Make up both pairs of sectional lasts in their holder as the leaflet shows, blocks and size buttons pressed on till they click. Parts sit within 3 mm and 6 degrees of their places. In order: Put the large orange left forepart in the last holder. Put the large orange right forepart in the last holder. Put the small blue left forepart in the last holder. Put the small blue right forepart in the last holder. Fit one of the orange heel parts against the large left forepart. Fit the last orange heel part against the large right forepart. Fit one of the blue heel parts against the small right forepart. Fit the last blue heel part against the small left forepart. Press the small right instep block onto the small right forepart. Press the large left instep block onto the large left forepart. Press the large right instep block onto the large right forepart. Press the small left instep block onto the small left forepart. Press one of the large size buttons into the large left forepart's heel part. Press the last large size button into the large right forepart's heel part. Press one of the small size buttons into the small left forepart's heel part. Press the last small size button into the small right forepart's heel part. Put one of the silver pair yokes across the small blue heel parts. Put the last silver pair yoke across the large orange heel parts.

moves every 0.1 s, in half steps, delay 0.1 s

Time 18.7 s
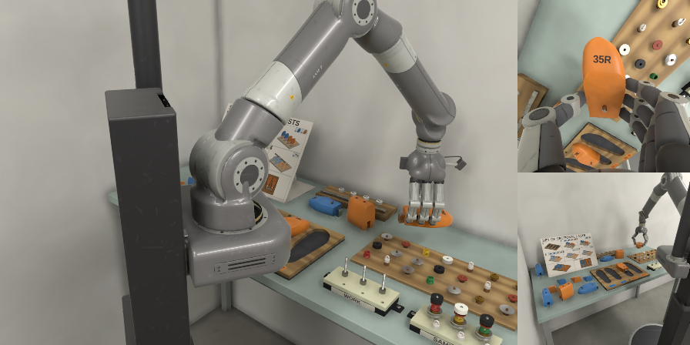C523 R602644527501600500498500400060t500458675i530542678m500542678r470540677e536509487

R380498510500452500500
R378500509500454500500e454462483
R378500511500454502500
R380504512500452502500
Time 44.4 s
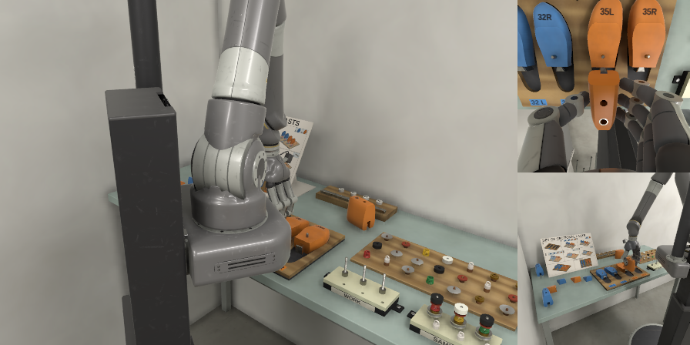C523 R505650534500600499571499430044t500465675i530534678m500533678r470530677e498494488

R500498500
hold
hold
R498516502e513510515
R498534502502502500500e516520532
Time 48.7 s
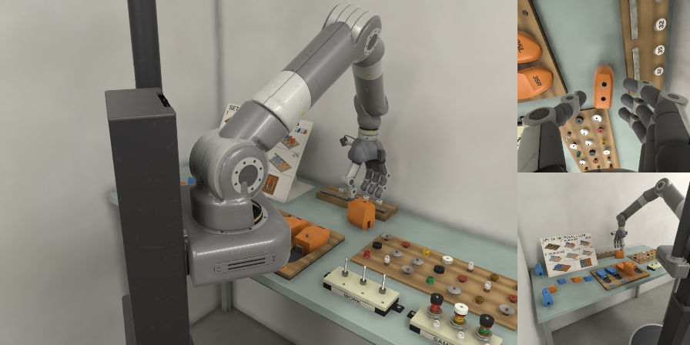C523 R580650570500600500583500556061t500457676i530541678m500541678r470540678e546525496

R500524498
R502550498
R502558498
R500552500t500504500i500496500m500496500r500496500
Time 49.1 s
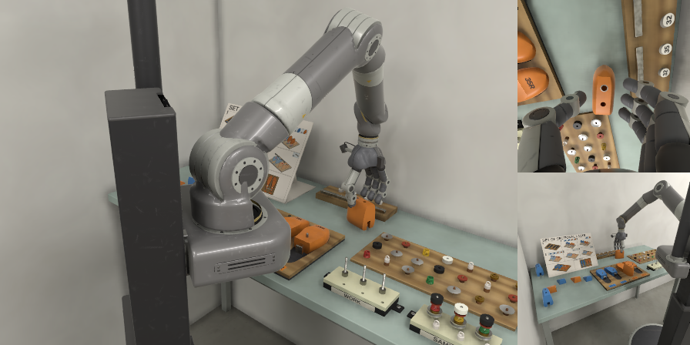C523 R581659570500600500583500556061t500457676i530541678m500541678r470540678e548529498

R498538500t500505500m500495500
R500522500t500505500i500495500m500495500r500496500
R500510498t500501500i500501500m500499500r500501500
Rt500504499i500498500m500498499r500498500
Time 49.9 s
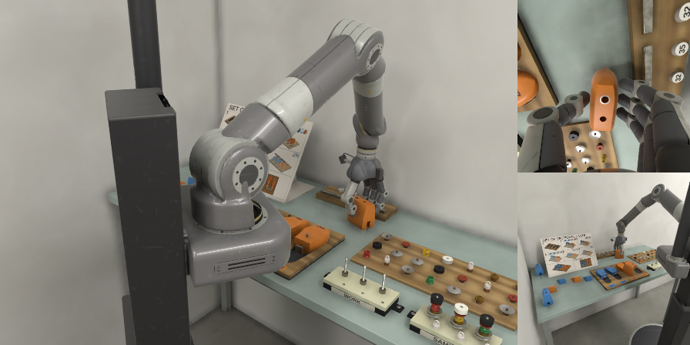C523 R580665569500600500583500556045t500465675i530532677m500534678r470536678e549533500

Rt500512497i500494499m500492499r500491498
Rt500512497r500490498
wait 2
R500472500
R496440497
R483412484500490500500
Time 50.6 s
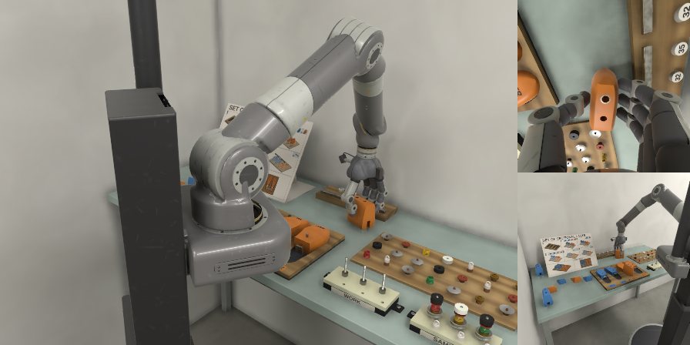C523 R580661570500600500583500556045t500466675i530531677m500534678r470535678e548529498

R467402469500476500500
R448420453500454500500
R432452440498436500500
R425478435498430502500e482450444
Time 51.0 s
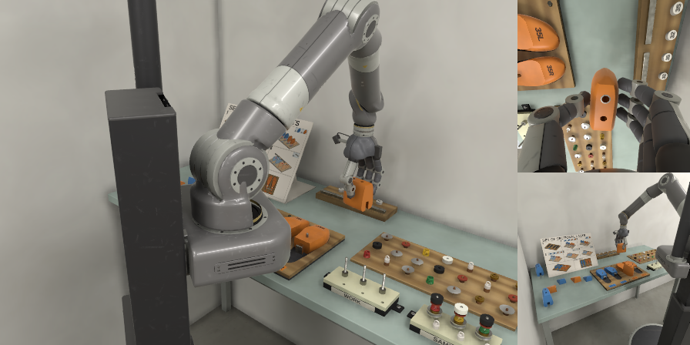C523 R571643561501600501565499576045t500466675i530531677m500534678r470535678e541513486

R425492433498428502500
R427498433500428502500
R425498433500428500500
R425498433500430500500
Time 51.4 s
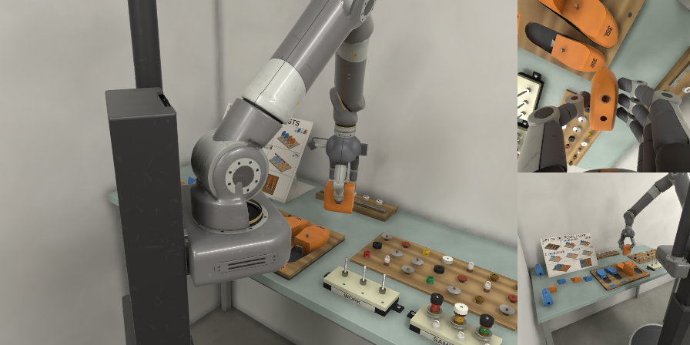C523 R555642547501600501515499599045t500466675i530531677m500534678r470535678e536503475

R425500433498430502500
R427504433498428502500
R427506435500428502500
R427510435500430502500
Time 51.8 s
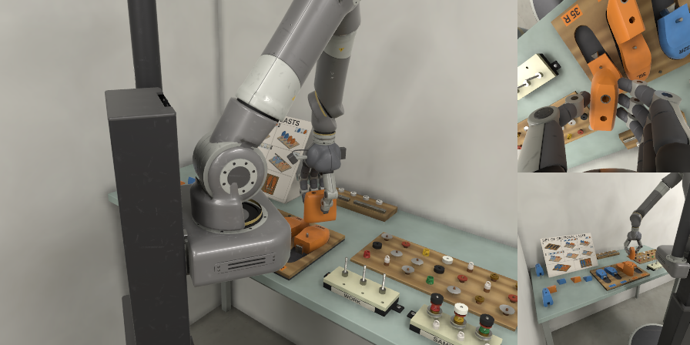C523 R538642532500600501460499592045t500466675i530531677m500534678r470535678e530497466

R430514438498434500500
R446522451498452500500e498498491
R464528467500472502500e509508504
R483524484
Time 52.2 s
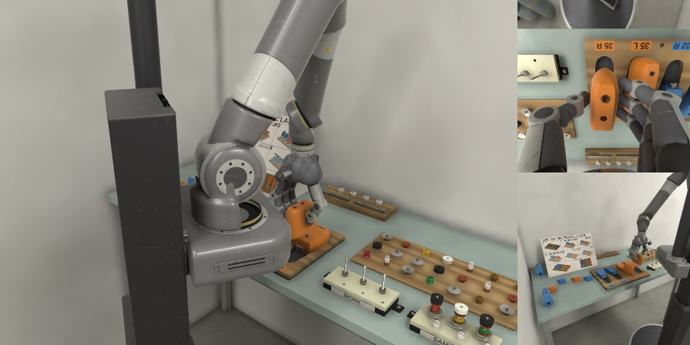C523 R524647519500600501425500566045t500466675i530531677m500534678r470535678e528496464

R495516495500498502500
R498508500
hold
hold
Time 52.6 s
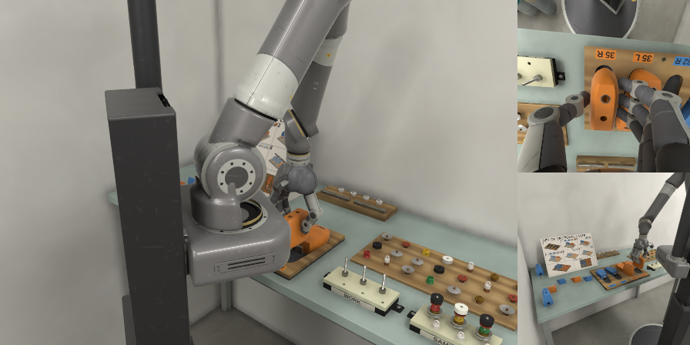C523 R523650518499600501423499564045t500466675i530531677m500534678r470535678e530497466

hold
hold
R502516500
R502534500498500502500
R502534502
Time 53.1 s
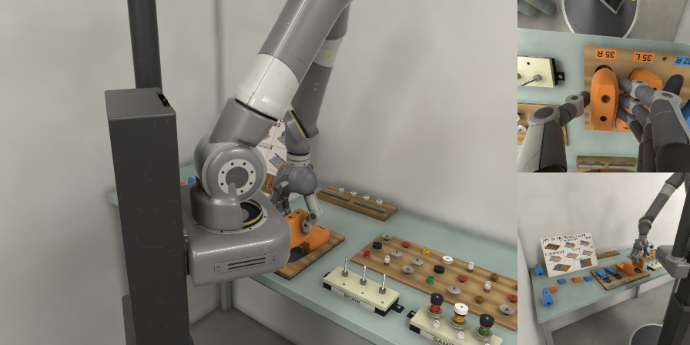C523 R523653518499600500423499564045t500466675i530531677m500534678r470535678e532499470

R502526502
R500528500
R500534500t500509498i500498500m500494499r500493499
R502528500t500503500i500499500m500498500r500498500
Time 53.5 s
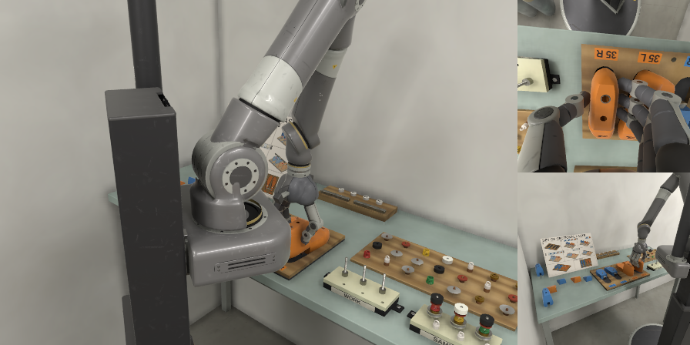C523 R524660519498600500423499564045t500466675i530531677m500534678r470535678e536504477

R500514500t500501500i500499500m500499500r500499500
R500502500t500501500i500499500m500499500r500499500
hold
R500502500m500499500
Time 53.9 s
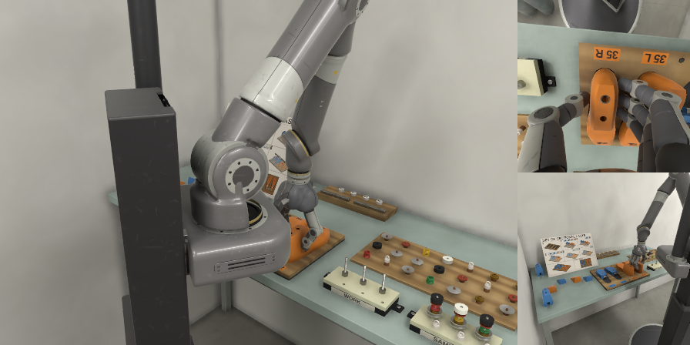C523 R524663519499600500423499564046t500464676i530531678m500534678r470536678e536505478

hold
Rt500497500i500504500m500504500r500503500
Rt500497499i500505499r500504499
R500494500t500497499m500504499r500504499
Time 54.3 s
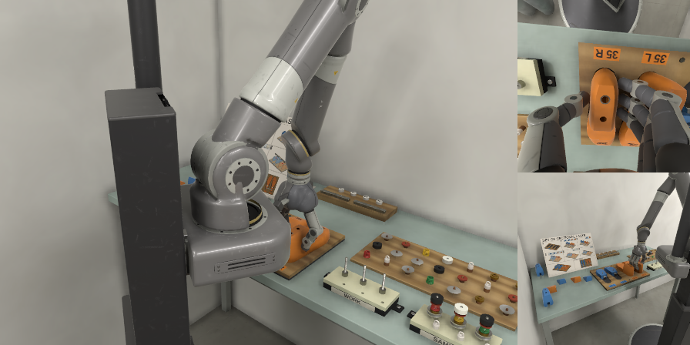C523 R524663519499600500423499564051t500462675i530534677m500537678r470538678e536505479

R500470498i500503500r500501500
R503442496t500497501i500503501m500502500
R506420489500504500500i500503501e452450430
R514408482500506502500e418438429
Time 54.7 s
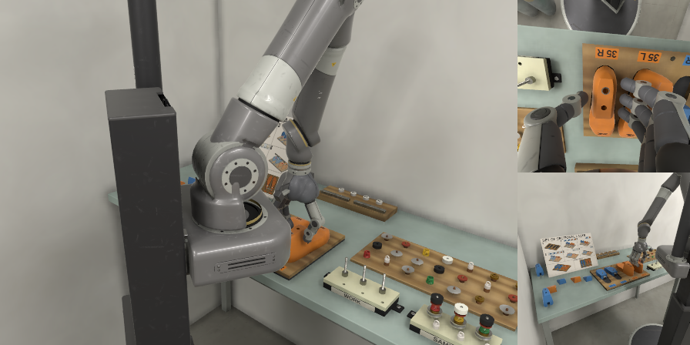C523 R525652518499600500424499565056t500459676i530538678m500539678r470539678e530497468

R532428459500524502500e416446437
R556462431500548500500e441466444
R572488412500562500500e466482453
R576498409500564500500
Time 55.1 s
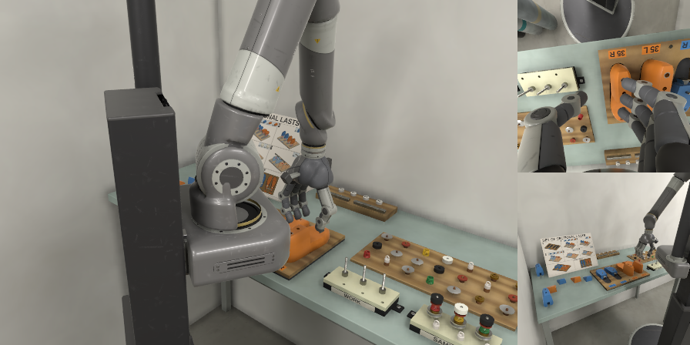C523 R536642504499600501448499586057t500459676i530539678m500540678r470539678e516489455

R575498408498564500500
R574498408498566500500
R575500406498566500500
R575500406498564500500
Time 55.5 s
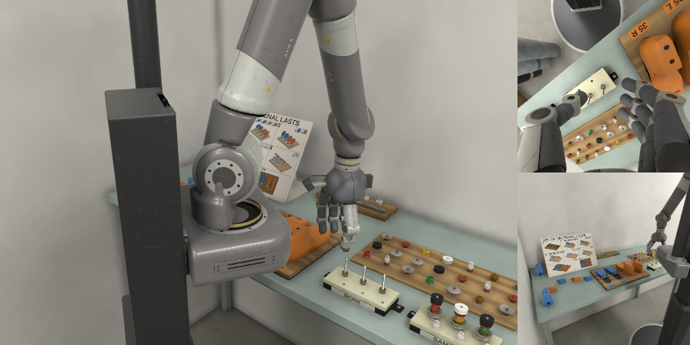C523 R552642484499600501496499600058t500459676i530539678m500540678r470539678e515488448

R575500408498564498500
R574498410496564497500
R572500410496564499500
R571502414498560500500
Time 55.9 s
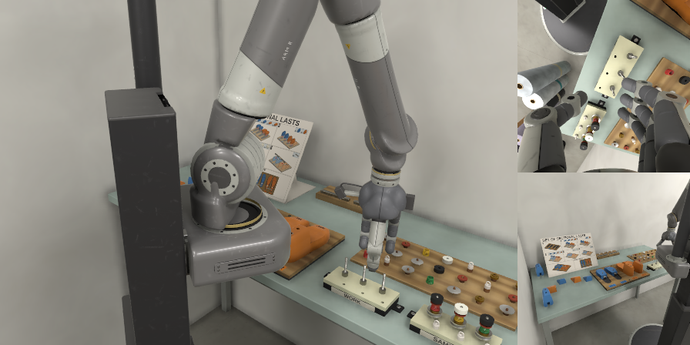C523 R569641463499600501545499589058t500459676i530539678m500540678r470539678e519490442

R558502430498546500500
R540504451498528500500
R521504475498514498500
R507502493
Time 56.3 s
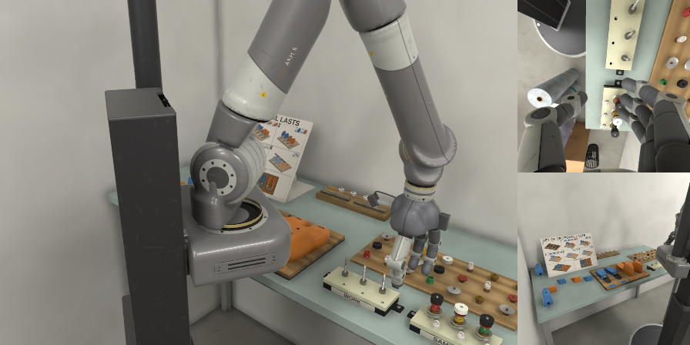C523 R578642452500600501566500575058t500459676i530539678m500540678r470539678e524492438

hold
hold
hold
hold
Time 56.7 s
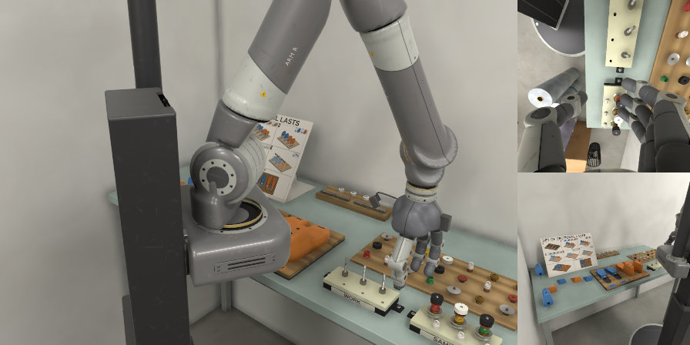C523 R578642452500600500566500575058t500459676i530539678m500540678r470539678e524492438

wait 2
B500500501
B500500504
B499500509
R500500502 B499500515
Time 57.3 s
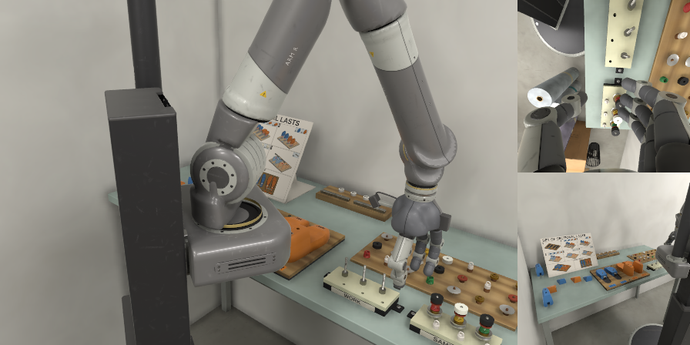C523 R578642453500600500565500576058t500459676i530539678m500540678r470539678e524492439

B498500520
B498500525
B497500530
B497500535
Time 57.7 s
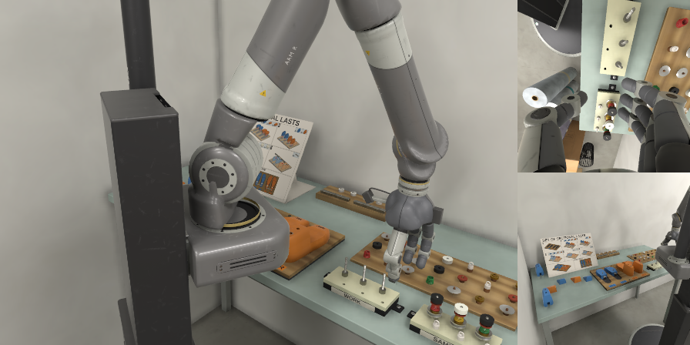C523 R576642461500600500559500581058t500459676i530539678m500540678r470539678e523492443

B497500539
R499500502 B496500544
B495500548
B495500553
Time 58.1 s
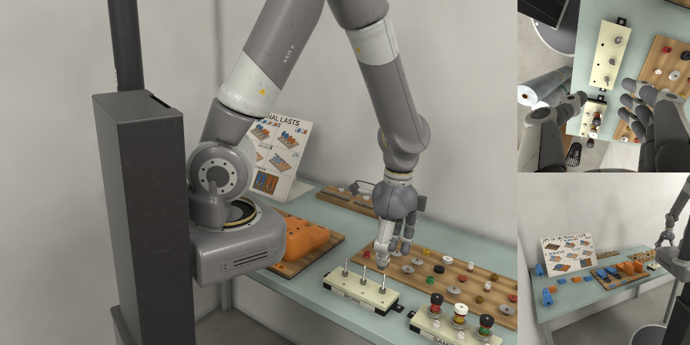C523 R571643475500600500547500588058t500459676i530539678m500540678r470539678e521492449

B495500557
B495500561
B495500564
B494500567
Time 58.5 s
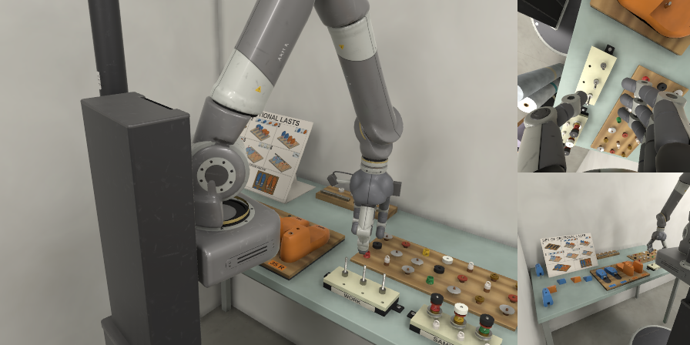C523 R561642492500600500530500595058t500459676i530539678m500540678r470539678e516492458

B494500570
B494500574
B493500576
B493500579
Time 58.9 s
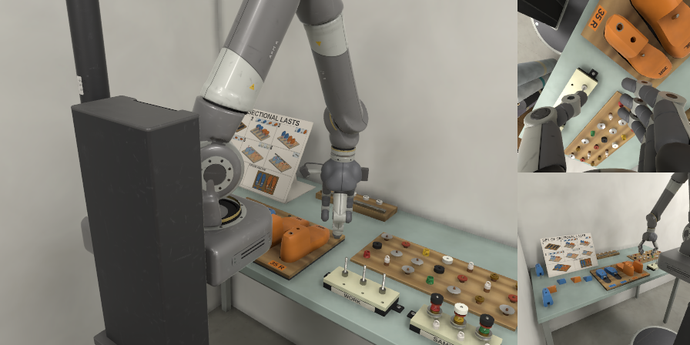C523 R544643510500600500508500600058t500459676i530539678m500540678r470539678e509492467

B493500581
R498500501 B493499582
B492499583
B492500584
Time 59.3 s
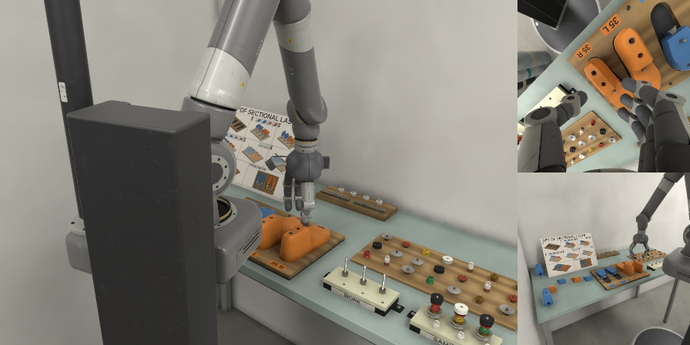C523 R522643525500600500483500599058t500459676i530539678m500540678r470539678e498492474

B492500585
B493499586
B493499586
B493499584
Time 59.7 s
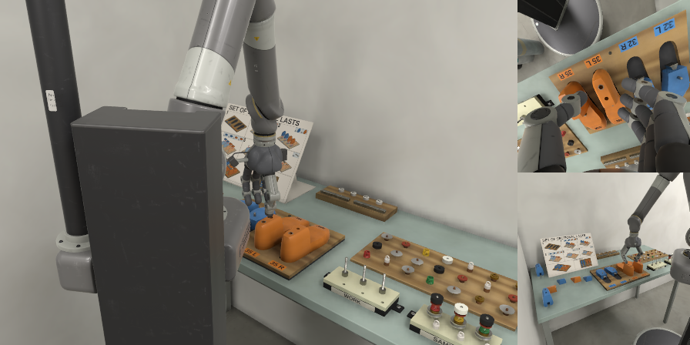C523 R495643534500600500458500591058t500459676i530539678m500540678r470539678e486492479

B492500584
B492500583
B493500582
B493500580
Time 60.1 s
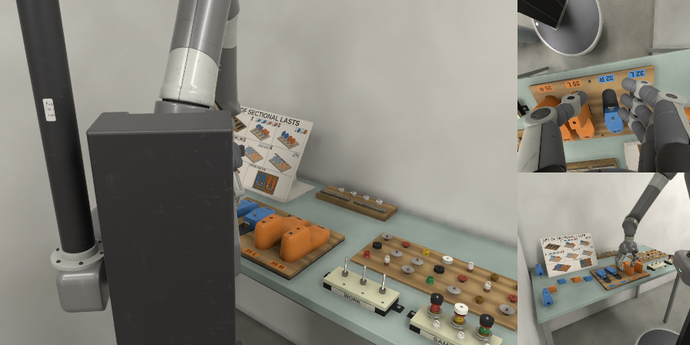C523 R468642536500600500436500577058t500459676i530539678m500540678r470539678e473492481

B493500578
B493500575
B494500573
B494500570
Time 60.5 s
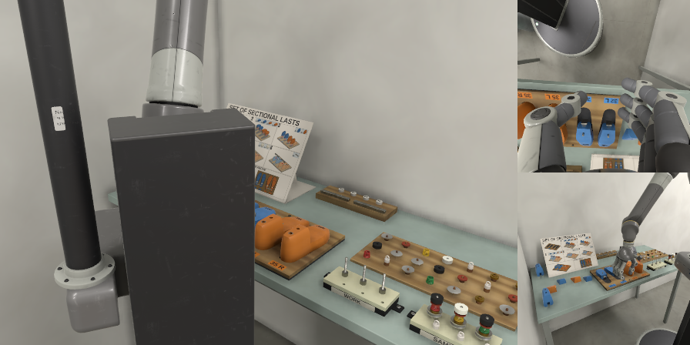C523 R444642532500600500420500560058t500459676i530539678m500540678r470539678e461492479

B494500567
R502500501 B494500563
B495500559
B495500555
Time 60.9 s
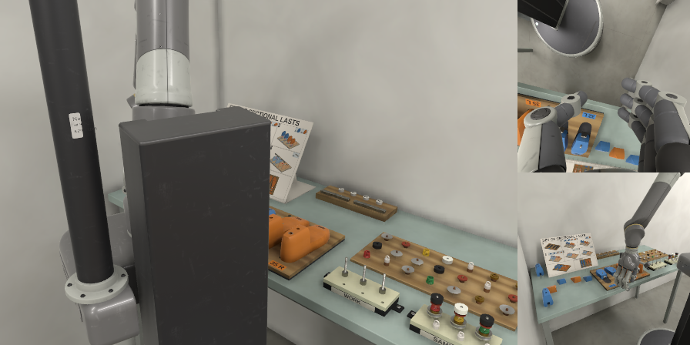C523 R424642524500600500410500544058t500459676i530539678m500540678r470539678e451492476

B495500551
B495500546
B496500542
B497500537
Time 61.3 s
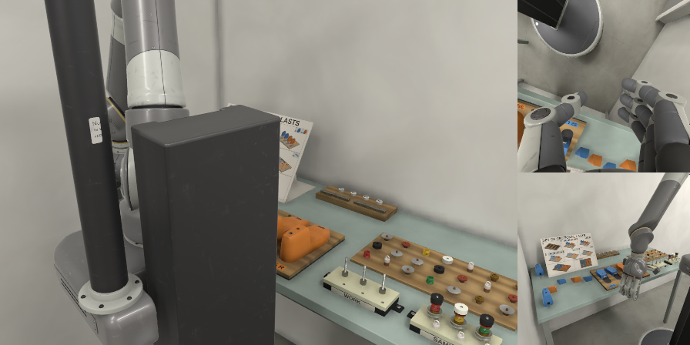C523 R411642516500600500405500530058t500459676i530539678m500540678r470539678e445492472

R502500501 B497500532
B497500527
B498500522
B499500517
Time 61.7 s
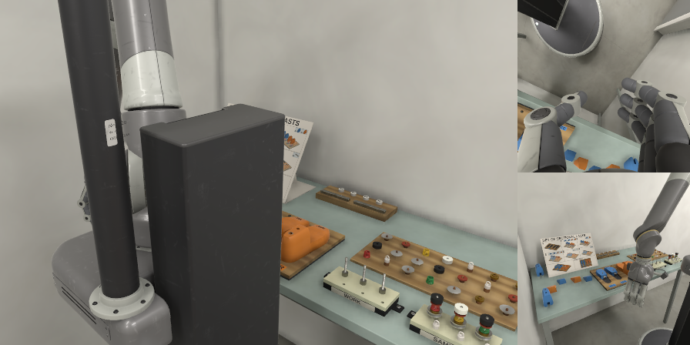C523 R404642510500600500402500521058t500459676i530539678m500540678r470539678e441492469

B499500512
B499500506
B501500501
B506500495
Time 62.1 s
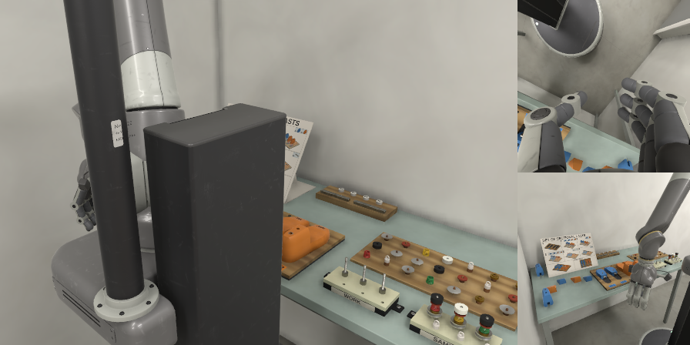C523 R402642509500600500402500519058t500459676i530539678m500540678r470539678e440492469

B515500489
B524500482
B532499475
R500500503 B540499470
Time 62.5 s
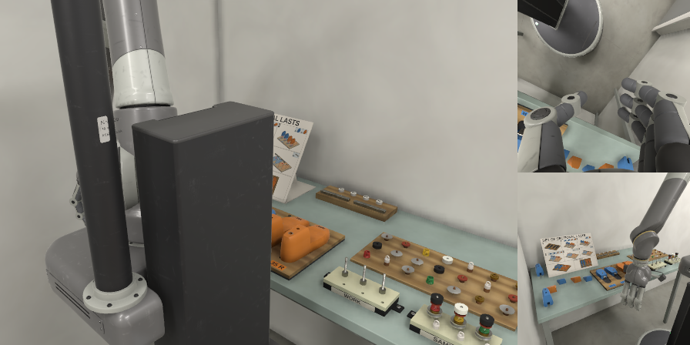C523 R398642518500600500403500523058t500459676i530539678m500540678r470539678e435492476

B547498467
B553498463
B558498461
B563497459
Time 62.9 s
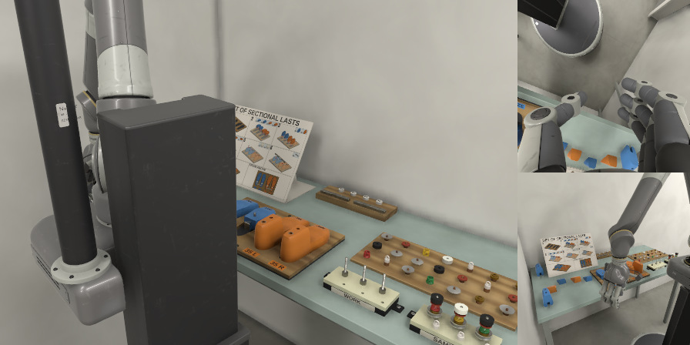C523 R393642541499600500406499534058t500459676i530539678m500540678r470539678e425492495

B566497456
B567497457
B567497456
R503500499 B567497456
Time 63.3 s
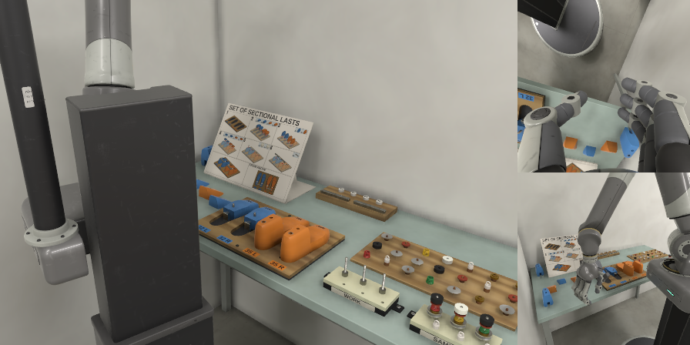C523 R389642571500600500411500546058t500459676i530539678m500540678r470539678e415492521

B567497457
B564497459
R500500500 B559497462
B554498466
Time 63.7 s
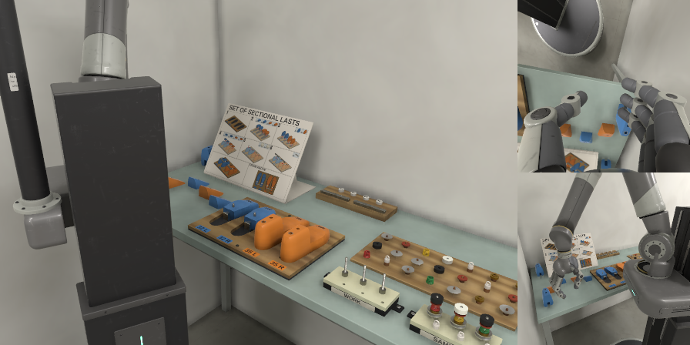C523 R390643600500600500418500558058t500459676i530539678m500540678r470539678e409492548

B549498470
B543498473
B535499478
B526499485
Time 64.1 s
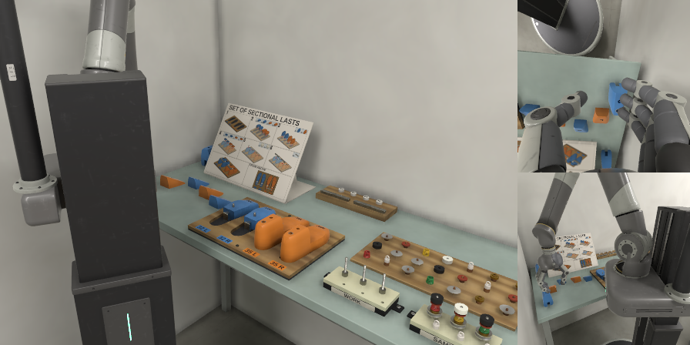C523 R392643620500600500424500564058t500459676i530539678m500540678r470539678e406492566

R499498496 B518499489
B510499494
hold
hold
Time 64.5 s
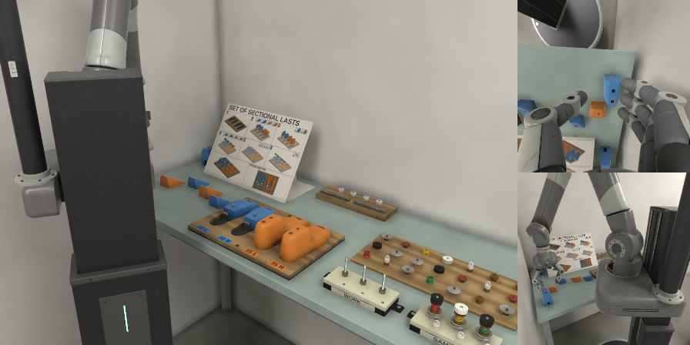C523 R392643625500600500425500566058t500459676i530539678m500540678r470539678e406492570

hold
R500500502
hold
hold
